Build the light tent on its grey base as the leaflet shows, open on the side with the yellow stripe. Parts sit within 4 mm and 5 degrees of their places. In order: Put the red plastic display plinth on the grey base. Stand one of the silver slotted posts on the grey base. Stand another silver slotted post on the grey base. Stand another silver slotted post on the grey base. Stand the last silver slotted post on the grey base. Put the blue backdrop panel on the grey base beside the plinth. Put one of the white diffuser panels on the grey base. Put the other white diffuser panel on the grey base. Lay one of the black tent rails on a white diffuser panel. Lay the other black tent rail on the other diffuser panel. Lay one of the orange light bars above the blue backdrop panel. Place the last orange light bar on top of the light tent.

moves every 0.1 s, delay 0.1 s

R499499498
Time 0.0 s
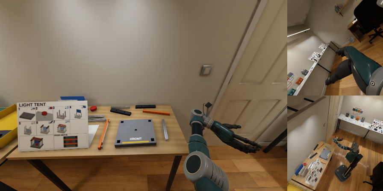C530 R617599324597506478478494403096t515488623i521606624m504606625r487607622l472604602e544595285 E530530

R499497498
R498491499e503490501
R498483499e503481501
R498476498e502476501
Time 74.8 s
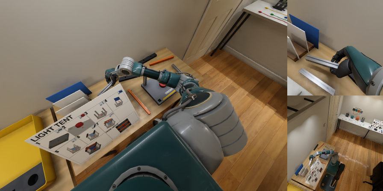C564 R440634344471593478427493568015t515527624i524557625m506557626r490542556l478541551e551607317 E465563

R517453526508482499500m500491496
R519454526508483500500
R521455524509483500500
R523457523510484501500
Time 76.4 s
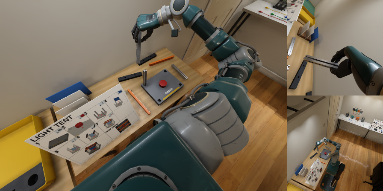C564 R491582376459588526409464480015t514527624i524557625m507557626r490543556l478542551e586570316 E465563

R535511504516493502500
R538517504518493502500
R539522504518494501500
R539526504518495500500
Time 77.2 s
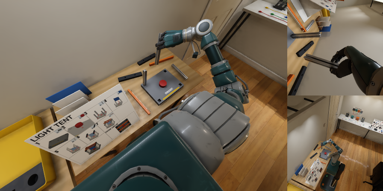C564 R521597381450565557415477452015t515527624i524557625m507557626r490543556l478542551e590594295 E465563

R537536503519496499500
R535536503518496500500
R530537502515497500500
R523537501512498499500
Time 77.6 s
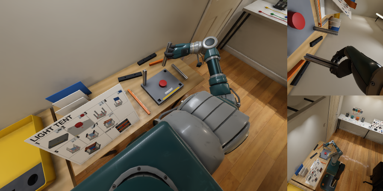C564 R536611383447548570418492443015t516527624i524557625m507557626r490543556l478542551e586604287 E465563

R512532500507499499500e494507497
R503523500
R499511499
hold
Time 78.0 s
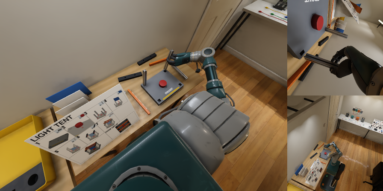C564 R542626383445540573420499441015t516527624i524557625m507557626r490543556l478542551e583609284 E465563

hold
hold
R499500498498499499500
R499502498496498497500
R499502498496498497500
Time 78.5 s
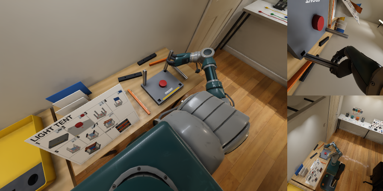C564 R542626383445541573420499440015t516527624i524557625m507557626r490543556l478542551e583609284 E465563

R498502498496498497500
R498503498
R499504498
R500505498
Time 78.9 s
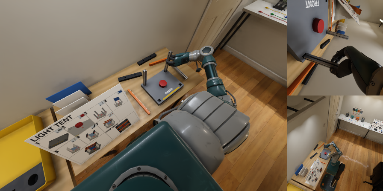C564 R542628383445547569421499438015t516527624i524557625m507557626r490543556l478542551e584607286 E465563

R500504498
R500504499
R500504499
hold
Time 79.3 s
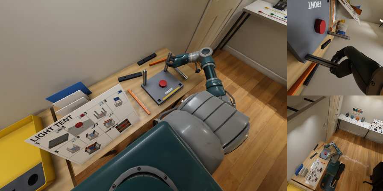C564 R542630383445547569421498438015t516527624i524557625m507557626r490543556l478542551e583607286 E465563

hold
R499499498
hold
hold
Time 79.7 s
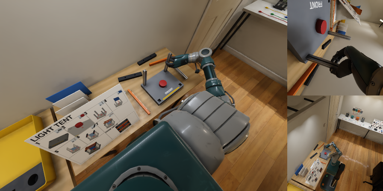C564 R542631383445547569421498438015t516527624i524557625m507557626r490543556l478542551e583608286 E465563

R500499499
R500500499
R500503499500499500500
R500507499
R500509499
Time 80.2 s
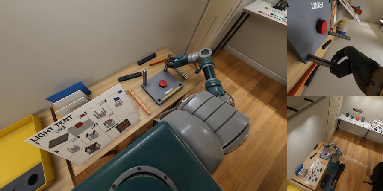C564 R542632383445548569422498438015t516527624i524557625m507557626r490543556l478542551e583608286 E465563

R499510498
R499506498500499500500
hold
hold
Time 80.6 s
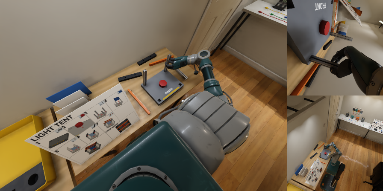C564 R542635383444547568422498437015t515527624i524557625m507557626r490543556l478542551e582609287 E465563

R500501499t502514497i498494498m499494498
R500499499t501505499i499498499m500498499
Rt500499500i500501500m500501500
Rt500499500i501501500m500501500
Rt500498500i501502500m500502500
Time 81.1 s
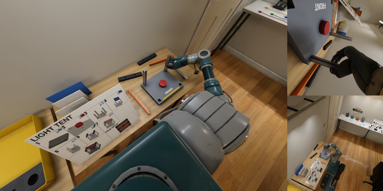C564 R542634383444547568422498437017t515526624i524558625m507558626r490543556l478542551e582608287 E465563

Rt500498500i500502500m500502500
Rt500495500i500507500m500507500r500499501l500499501
Rt500491500i500513500m500514500r500499502l501497503
Rt500492500i500514500m500515499r500500505l500499504
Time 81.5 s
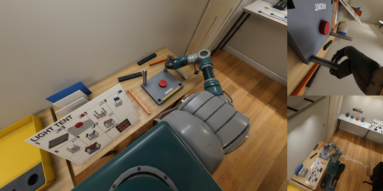C564 R542635383444548568422498437026t515522624i524563625m507563626r490542556l478541551e582608287 E465563

Rt500496500m500510499r500499504l500499503
Rt500501500i499504500r500499507l500500505
hold
Rr500499504l501500504
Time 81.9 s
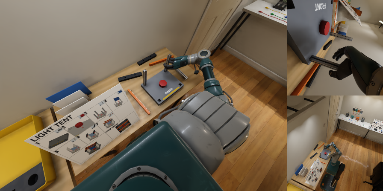C564 R542635383444548568422498437043t515517624i524575625m507576625r490541563l478539557e582608287 E465563

hold
Rr500500501
Rt500501500i500499500m499499500
R503496494t501504500
R508492487t500501500m500499500
R513487479e513496482
